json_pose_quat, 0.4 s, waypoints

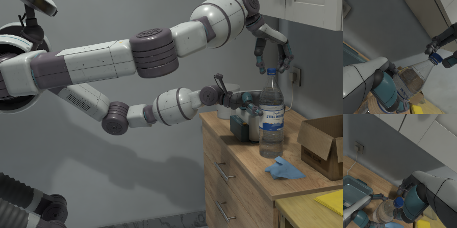R 977 -143 334, -1 1 -100, 100 0 -1, 44, tips 21 26 153, 34 90 155, 9 90 154. L 976 -137 177, 24 -95 -21, -97 -24 -1, 77, tips 21 -10 153, 30 -107 155, 6 -107 154. Camera 333 -1609 699, 17 93 -31, 98 -20 -6
{"right": {"position": [0.977, -0.143, 0.334], "rotation": [0.009, -0.707, -0.707, 0.001], "gripper": 0.044, "thumb": [0.021, 0.026, 0.153], "index": [0.034, 0.090, 0.155], "middle": [0.009, 0.090, 0.154]}, "left": {"position": [0.976, -0.137, 0.177], "rotation": [0.386, 0.610, -0.480, 0.498], "gripper": 0.077, "thumb": [0.021, -0.010, 0.153], "index": [0.030, -0.107, 0.155], "middle": [0.006, -0.107, 0.154]}}

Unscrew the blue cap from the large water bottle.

{"right": {"rotation": [0.002, -0.932, -0.362, 0.000], "thumb": [0.022, 0.026, 0.153], "index": [0.033, 0.090, 0.155]}, "left": {"position": [0.976, -0.136, 0.177], "rotation": [0.386, 0.611, -0.479, 0.498], "gripper": 0.062, "thumb": [0.023, -0.042, 0.149], "index": [0.030, -0.087, 0.154], "middle": [0.006, -0.096, 0.153]}}
